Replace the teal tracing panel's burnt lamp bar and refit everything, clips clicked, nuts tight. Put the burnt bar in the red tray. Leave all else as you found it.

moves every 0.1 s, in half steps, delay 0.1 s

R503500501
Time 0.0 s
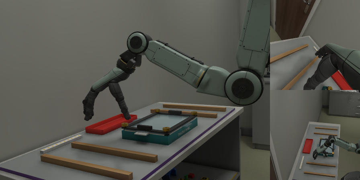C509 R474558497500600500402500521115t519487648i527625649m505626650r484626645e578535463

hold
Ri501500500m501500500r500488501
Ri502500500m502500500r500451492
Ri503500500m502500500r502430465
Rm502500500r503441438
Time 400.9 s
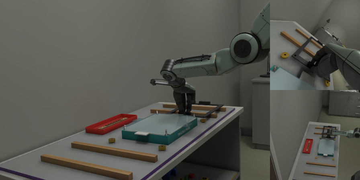C509 R553581592509599513554485583008t520543649i531570650m507570650r486552568e593510495

Rt502519493i498489496m500491496
Rt502517494i498490496m499492496
Rt502516495i498490497
Rm499492497
Rt502520493i498489496m500491496
hold
Rt502518494
Rt502517495i498490497m499492497
Rt503524491i497487495m499489495
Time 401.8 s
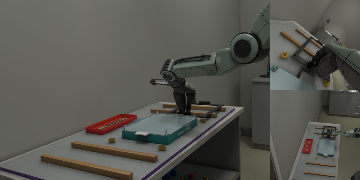C509 R553581592509599513554485583009t520542649i531570650m509570650r486552568e593510495

Rt503526491i497486495
Rt503525491
Rt503524491i498487495
Rt503522492
Rt502521492i498488495m498490495
Rt502520493i498488496
hold
Rt503523491i498487495m500489494
Rt503524491
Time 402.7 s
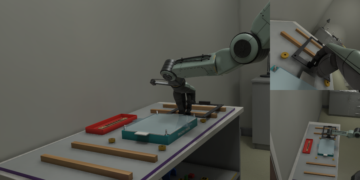C509 R553581592509599513554485583008t519543649i530570650m508570650r486552568e593510495

Rm499489495
Rt503525491i498486495m499488495
Rt503526490
Ri498485494m499487494
R499500498502500499500t503525490m498488494
R499498496504500499500t503524491i497486495
R499496496505500496500
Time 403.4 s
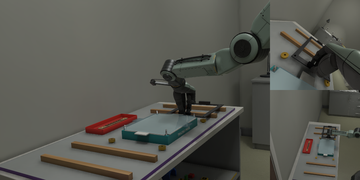C509 R553581592509599513554484583008t519543649i531570650m508570650r486552568e592510495

R501494496505500496500
R501490497506500498500
R501486497
R501476496503500497500
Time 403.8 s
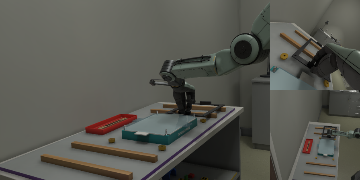C509 R553579592510598516554481582008t519543648i530570651m507570650r486552568e592510493

R499462496
R499456498
R501458497500500500500
R501470497
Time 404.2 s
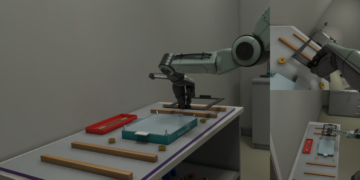C509 R553571592511598517554480582008t519543648i530570650m507571650r486552568e593512492

R499486498
hold
hold
R487496479504498499500
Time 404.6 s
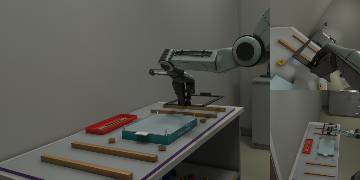C509 R553569592511598517554480582008t519543648i530570651m507571650r486552568e594512492

R474492458
R459492437502498499500
R449492424502498499500
R443498417
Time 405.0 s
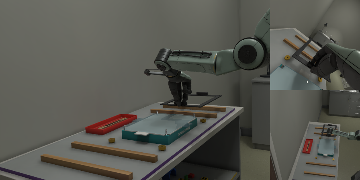C509 R546567583510598518552479583008t519543648i530570651m507570650r486552568e593514487

R442500416
R441498414
R441500414
R441500414
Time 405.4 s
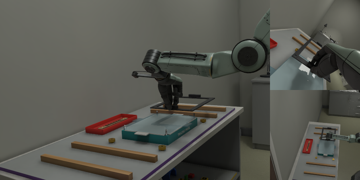C509 R533567564511598519552478583008t519543648i530571651m507570650r486552568e588515479

R441498414t503523491m500488494
R439498414
R442500416
R442500416
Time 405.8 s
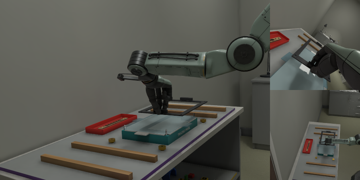C509 R520566545511598519552478583008t519543648i530570651m508571650r486552568e581513472

R442500416t503524491i498484494m499487494
R443500417
R449502426
R468514451
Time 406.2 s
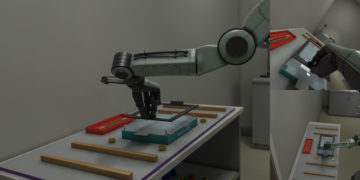C509 R507566528511598519552478583008t519543648i530570650m508571650r486552568e572507465

R487524479
R496518495
R497504499t502523492i498485494
hold
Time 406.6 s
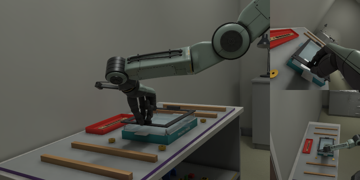C509 R504570523511598519552479583008t519543648i530570650m508571650r486552568e567503463

hold
hold
hold
Rt503522492i497487495m500488494
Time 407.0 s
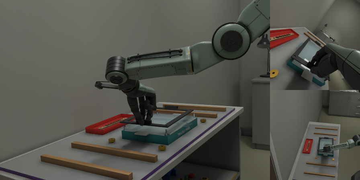C509 R504570523511598518552479583008t519543649i531569650m508571650r486552568e567503463

hold
Rm499488494
hold
hold
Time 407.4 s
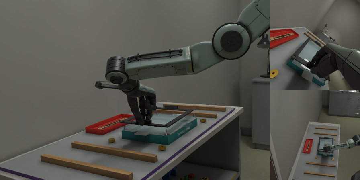C509 R504570523511598518552479583009t519543648i531570650m508571650r486552568e567503463

hold
hold
Rt504523492i497486495m499487494
hold
hold
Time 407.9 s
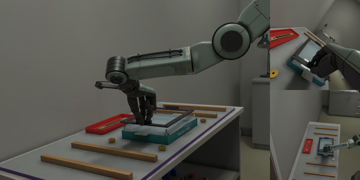C509 R504570523511598518552479583009t519543648i530570650m508571650r486552568e567503463

hold
Rt503522492
hold
Rt503521493m500488494
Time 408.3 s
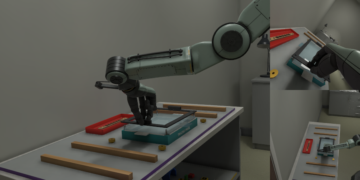C509 R504570523511598518552479583009t519543648i530570651m508570650r486552568e567503463

hold
hold
hold
Rt502520494i499487495m499489495
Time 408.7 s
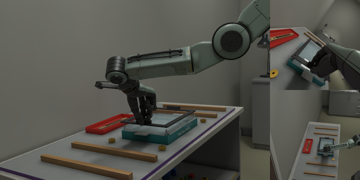C509 R504570523511598518552479583009t519543649i530570650m509570650r486552568e567503463

Rt502519494
Rt502518494
Rt502517495i498489496m499490495
Rt502515495i498490496m499491495
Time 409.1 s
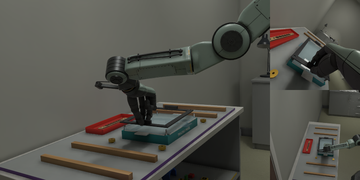C509 R504570523511598518552479583009t519542649i531570650m509571650r486552568e567503463

Rt502514496
Rt502513496i498491496
Rt502515495i498489496
Rt503517495i498488496m499489495
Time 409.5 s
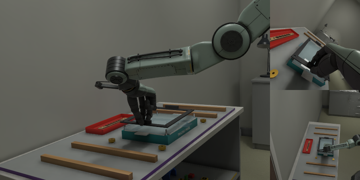C509 R504570523511598518552479583009t519542649i531570650m509571650r486552568e567503463

Rt503521493i498486495m499488494
Rt503522492m498487493
Rt503521493m498488494
Rt503520493i497487495
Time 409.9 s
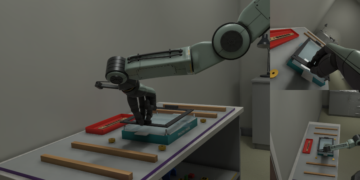C509 R504570523511598518552479583009t520543649i531570650m508571650r486552568e567503463

hold
hold
hold
hold
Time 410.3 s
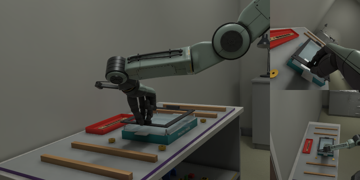C509 R504570523511598518552479583009t519543649i531570650m508571650r486552568e567503463

Rt503521493i497486495m499487494
hold
hold
hold
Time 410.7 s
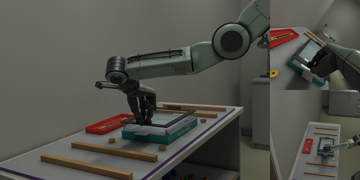C509 R504570523511598518552479583009t519543649i530570651m507570650r486552568e567503463

Rt503520494i498486495m500489494
Rt503519494i498487495
R501502497t503518494
Rt503517495i499488496m500490495
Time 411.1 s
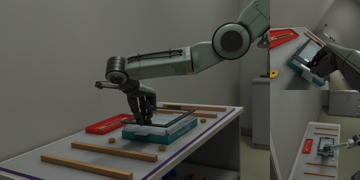C509 R504570523511598518552479583009t519542649i530570650m508570650r486552568e567503463

R501504497t503516495
R499504498501502497500t502515495i498489496m499491495
Rt502514496m499492496
R500502500500502500500t502513496i498490496
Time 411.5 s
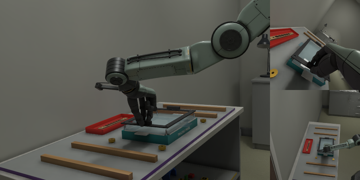C509 R504570523512598518553478582009t520542649i530570651m508571650r486552568e567503463

Rt502514496
R501502497t502515495i499489496m499491495
R501502497501502497500t502517495i498488496m499490495
R499502498
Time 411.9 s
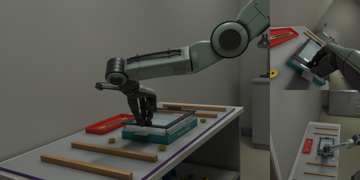C509 R505571523512598518553479582009t520542649i531570650m508571650r486552568e566502463

Rt503518494i497487495m499489494
R499502498500500500500i498488495
Rt503517495m499490495
R501500497t503518494m499490495
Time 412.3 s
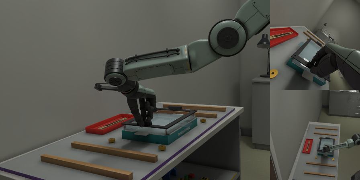C509 R504571523512598517554479582009t520542649i530570650m508570649r486552568e565501464

Rt503521493i498486495m499488494
hold
hold
hold
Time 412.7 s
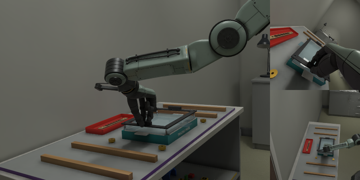C509 R505571523512598517554479582009t520542649i531570650m508570650r486552568e565501464

hold
R501500497500498500500t503519494i497487495
hold
Rm499489495
